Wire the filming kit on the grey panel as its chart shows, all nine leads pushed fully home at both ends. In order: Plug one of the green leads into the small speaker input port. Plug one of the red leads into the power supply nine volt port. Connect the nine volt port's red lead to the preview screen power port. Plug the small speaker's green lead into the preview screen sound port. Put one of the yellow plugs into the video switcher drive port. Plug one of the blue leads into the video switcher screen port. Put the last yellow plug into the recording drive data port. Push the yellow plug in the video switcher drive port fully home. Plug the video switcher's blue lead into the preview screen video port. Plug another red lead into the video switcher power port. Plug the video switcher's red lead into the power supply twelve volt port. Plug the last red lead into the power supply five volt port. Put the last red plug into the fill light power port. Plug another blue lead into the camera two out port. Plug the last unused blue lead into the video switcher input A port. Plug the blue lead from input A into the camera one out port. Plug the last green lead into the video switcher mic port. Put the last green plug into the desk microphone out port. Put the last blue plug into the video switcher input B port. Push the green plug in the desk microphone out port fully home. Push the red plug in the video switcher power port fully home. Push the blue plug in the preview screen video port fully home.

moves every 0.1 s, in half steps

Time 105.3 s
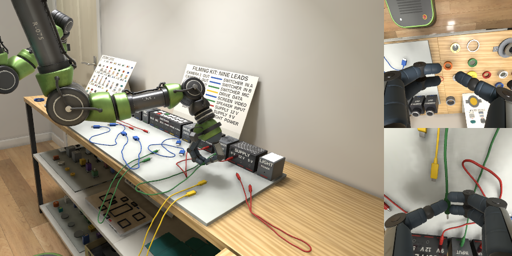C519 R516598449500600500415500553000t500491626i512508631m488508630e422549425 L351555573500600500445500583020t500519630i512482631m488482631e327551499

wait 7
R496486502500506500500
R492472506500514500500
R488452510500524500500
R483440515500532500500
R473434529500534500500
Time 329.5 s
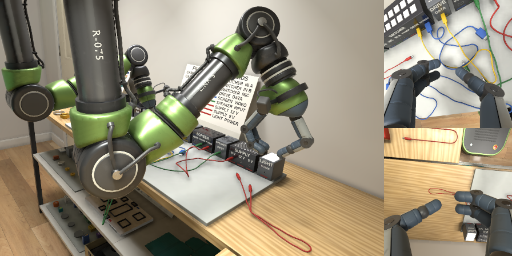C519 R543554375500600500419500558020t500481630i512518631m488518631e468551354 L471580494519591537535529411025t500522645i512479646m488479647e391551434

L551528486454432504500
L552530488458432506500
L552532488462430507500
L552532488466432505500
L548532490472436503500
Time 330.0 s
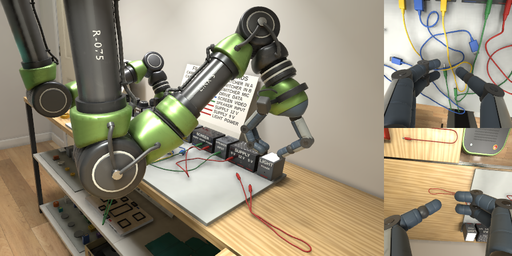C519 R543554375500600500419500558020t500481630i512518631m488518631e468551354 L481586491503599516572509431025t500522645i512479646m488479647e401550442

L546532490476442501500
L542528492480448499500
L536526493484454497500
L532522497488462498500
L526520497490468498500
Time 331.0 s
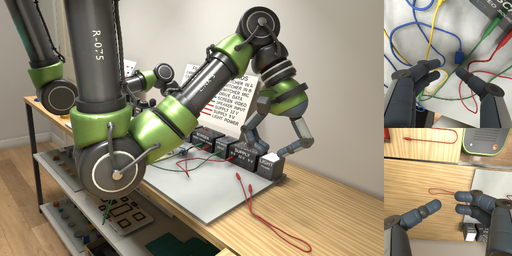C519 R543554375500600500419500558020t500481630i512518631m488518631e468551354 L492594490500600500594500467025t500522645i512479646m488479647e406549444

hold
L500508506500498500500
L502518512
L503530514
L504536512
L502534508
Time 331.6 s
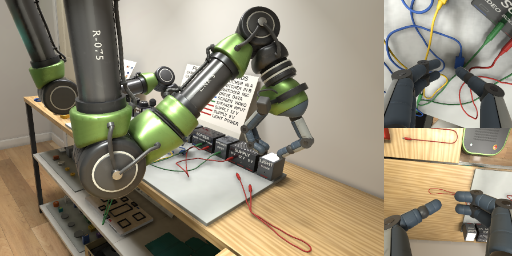C519 R543554375500600500419500558020t500481630i512518631m488518631e468551354 L492598491500600500595500467025t500522645i512479646m488479647e407549445

L500530502
L506520498500498500500
L514510495
L520504493500496500500
L524500493
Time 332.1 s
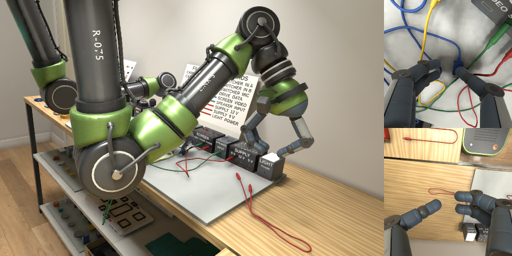C519 R543554375500600500419500558020t500481630i512518631m488518631e468551354 L494602491500600500595500468025t500522645i512479646m488479647e408548446

L524500491500496500500
L524500491500496498500
L516504493
L508508496
L502512498500498500500t500501500
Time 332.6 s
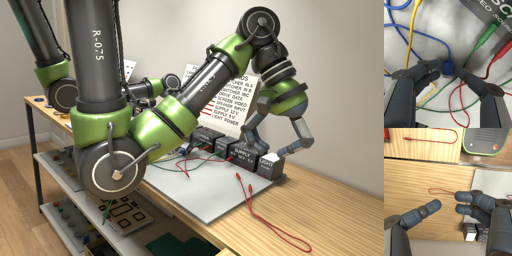C519 R543554375500600500419500558020t500481630i512518631m488518631e468551354 L498602490500600500596500470025t500521645i512479646m488479647e410548446

L500512500
hold
L498504500
Lt500502501
hold
L498500498
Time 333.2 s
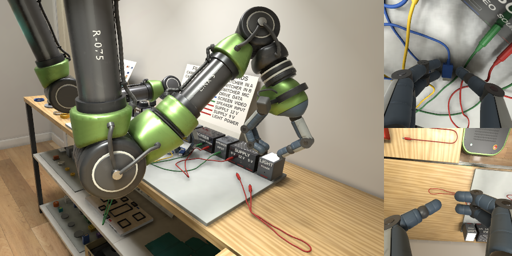C519 R543554375500600500419500558020t500481630i512518631m488518631e468551354 L499604490500600500596500471026t500523646i512479646m488479647e410547447

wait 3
Lt500494500i500505500m500505500
hold
Lt500494500m500505500
Lt500494500i500505500m500506500
Lt500499500i500505500m500501500
Lt500495498i500503499m500504498
Lt500490496i500507497m500508497
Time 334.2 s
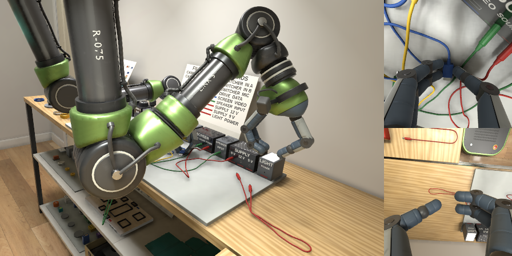C519 R543554375500600500419500558020t500481630i512518631m488518631e468551354 L498604490500600500596500471015t500517646i512484647m488484647e410547447

Lt500485494i500510496m500512496
Lt500485494i500511496m500512496
hold
hold
L496498502500492500500
L492496506500484500500
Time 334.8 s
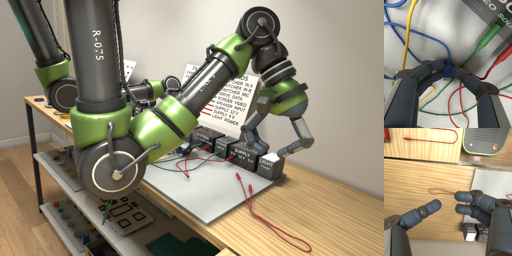C519 R543554375500600500419500558020t500481630i512518631m488518631e468551354 L498604490500600500596500473013t500515645i512485647m488485647e410548446

L488494508502472500500
L486494511502462500500t500491497i500507498m500508498
L484500511500452500500t500498500i500501500m500503499
L483502513500446500500i500501500
L483502513500444500500t500497498m500502499
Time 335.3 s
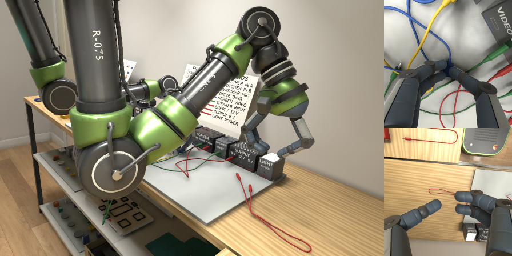C519 R543554375500600500419500558020t500481630i512518631m488518631e468551354 L496603492500600500600500500004t500510644i512489645m488490645e407548444

L483502513502448500500t500496498i500502499m500503499
L483502513502454500500t500495498
L486504511500462500500t500494498i500503499m500504499
L488504508500470500500t500493497m500505498
L490506506500478500500t500492497i500504498
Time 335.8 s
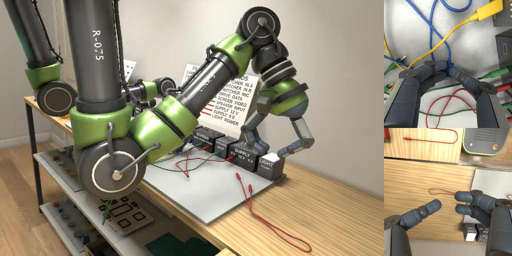C519 R543554375500600500419500558020t500481630i512518631m488518631e468551354 L494603494500600500596500527004t500510644i512490645m488490645e405549442

L492506504502486502500t500491496i500505498m500506498
L494506504502492502500
hold
hold
L494506502
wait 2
Lt500495498i500502499m500503499
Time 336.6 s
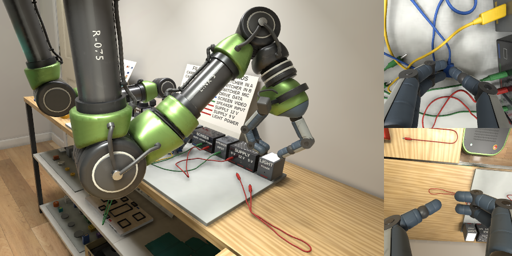C519 R543554375500600500419500558020t500481630i512518631m488518631e468551354 L494603495500600500595500532004t500510644i512490645m488490645e405549442

Lt500504500i500495500m500496500
Lt500510501i500491501m500491501
Lt500511502i500491502m500490502
Lt500512503m500492502
Lt500509503m500497501
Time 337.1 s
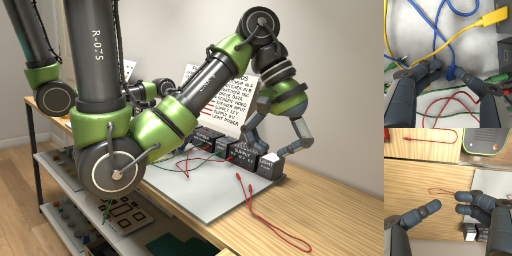C519 R543554375500600500419500558020t500481630i512518631m488518631e468551354 L493604495500600501595500532024t500521645i512481647m488480647e404549442

Lm500499500
L498500500
L496490500
L494478500t500499499
L494464500500502500500t500497499
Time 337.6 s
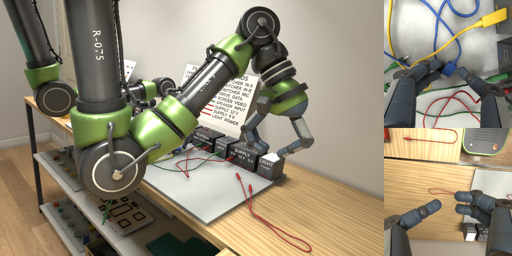C519 R543554375500600500419500558020t500481630i512518631m488518631e468551354 L493602495499600500595500532027t500525646i512481647m488480647e404549442

L494456500498506500500t500496499
L496456498498510500500
L496460496500512500500
L498468496500510500500
L498474496500508500500
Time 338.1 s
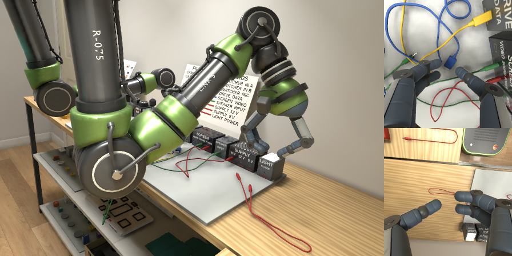C519 R543554375500600500419500558020t500481630i512518631m488518631e468551354 L493595495499600500596501526024t500521646i512481647m488480647e404549442

L498482498500506500500
hold
hold
hold
hold
L490494500500510502500
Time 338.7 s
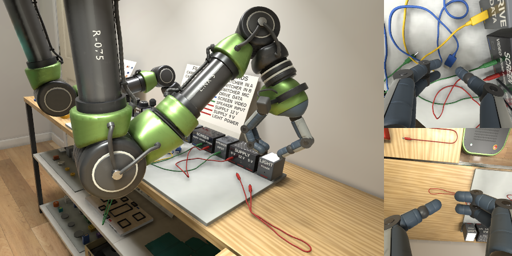C519 R543554375500600500419500558020t500481630i512518631m488518631e468551354 L493593495499600500597501524024t500521646i512481647m488480647e405549443

L480488499502520504500
L470480501502532508500
L462476501504542510500
L454470500506554510500
L450464502508564510500
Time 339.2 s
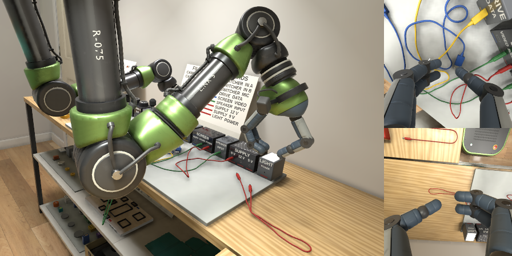C519 R543554375500600500419500558020t500481630i512518631m488518631e468551354 L486589495494600503600506499024t500521646i512481647m488480647e404549443

L448462502512572508500
L448460504516576507500
L448462504520578503500
L448464506522578501500
L450466506526578499500
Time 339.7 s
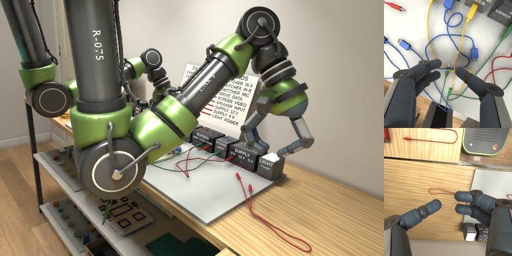C519 R543554375500600500419500558020t500481630i512518631m488518631e468551354 L476582496497598518587512452024t500521646i512481647m488480647e400550442

L450468506530578499500
L452472506534576499500
L450472506536574499500
L450476508540572499500
L450476508542572502500
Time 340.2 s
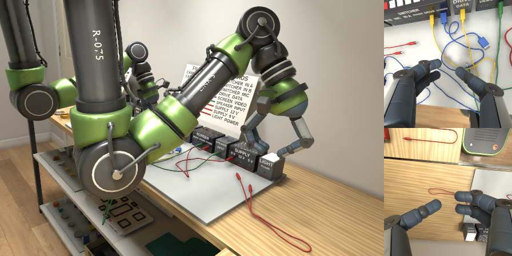C519 R543554375500600500419500558020t500481630i512518631m488518631e468551354 L467577498513591539554527420024t500521646i512481647m488480647e393551436

L450478508544572504500
L450478508546570506500
L450480506546570508500
L450480506546568512500
L452480506546568514500
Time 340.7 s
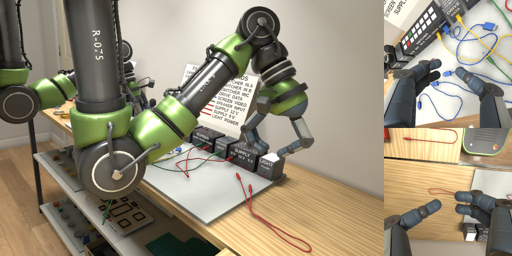C519 R543554375500600500419500558020t500481630i512518631m488518631e468551354 L458572501532578555512554417024t500521646i512481647m488480647e384551427

L452480506545568518500
L454480506545568522500
L454480506545568526500
L456478506543568528500
L456478506541568532500
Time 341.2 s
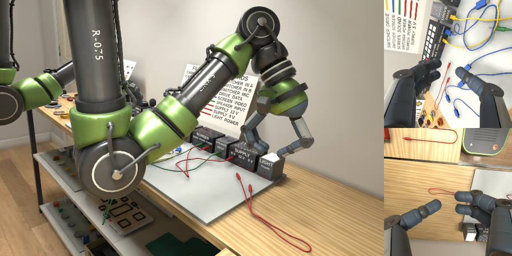C519 R543554375500600500419500558020t500481630i512518631m488518631e468551354 L450568502547567558468574441024t500521646i512481647m488480647e378550420

L458478504537568535500
L458480506535568537500
L456480506533568541500
L456480506530566543500
L456480506526566547500
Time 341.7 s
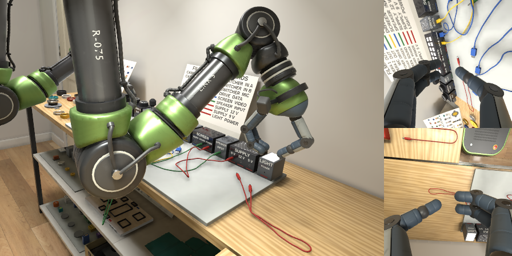C519 R543554375500600500419500558020t500481630i512518631m488518631e468551354 L442564504555568549431570481024t500521646i512481647m488480647e377550416

L454478508524564549500
L454478510520564551500
L452478510516564551500
L452478510512564552500
L450480510508562554500
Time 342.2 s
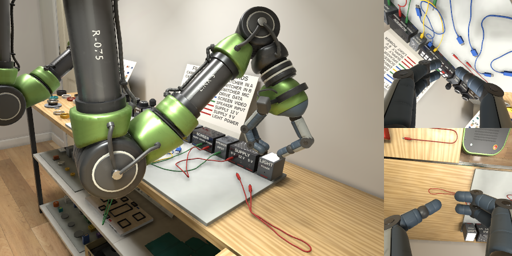C519 R543554375500600500419500558020t500481630i512518631m488518631e468551354 L433560505549580535413543524024t500521646i512481647m488480647e379550419

L450480510504562556500
L450480508500562556500
L450480508496560554500
L452482508492558552500
L454484506488554548500
